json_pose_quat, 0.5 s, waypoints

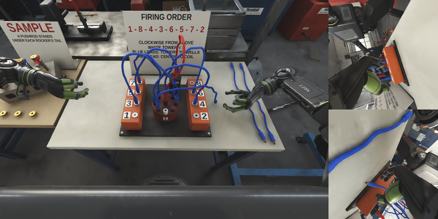R 473 -291 921, 36 87 -33, -92 26 -31, 46, tips 15 16 125, 24 77 125, 6 78 125, -10 40 66, -22 39 60. L 473 340 1001, 55 -67 -50, 77 64 0, 40, tips 15 -19 125, 24 -74 125, 6 -74 126, -10 -40 66, -22 -40 59. Base. Head 0 57. Camera 93 1 1428, 54 0 -84, 0 -100 0
{"right": {"position": [0.473, -0.291, 0.921], "rotation": [0.527, -0.561, 0.592, 0.239], "gripper": 0.046, "thumb": [0.015, 0.016, 0.125], "index": [0.024, 0.077, 0.125], "middle": [0.006, 0.078, 0.125], "ring": [-0.010, 0.040, 0.066], "little": [-0.022, 0.039, 0.060]}, "left": {"position": [0.473, 0.340, 1.001], "rotation": [0.454, 0.368, 0.783, -0.215], "gripper": 0.040, "thumb": [0.015, -0.019, 0.125], "index": [0.024, -0.074, 0.125], "middle": [0.006, -0.074, 0.126], "ring": [-0.010, -0.040, 0.066], "little": [-0.022, -0.040, 0.059]}, "base": [0.000, 0.000, 0.000], "head": [0.000, 0.999]}

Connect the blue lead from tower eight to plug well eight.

{"right": {"position": [0.475, -0.281, 0.909], "rotation": [0.498, -0.601, 0.577, 0.242], "gripper": 0.047, "index": [0.023, 0.078, 0.126], "ring": [-0.010, 0.041, 0.065], "little": [-0.021, 0.039, 0.059]}, "left": {"index": [0.024, -0.075, 0.125], "ring": [-0.011, -0.040, 0.066]}, "base": [0.000, 0.000, -0.001]}
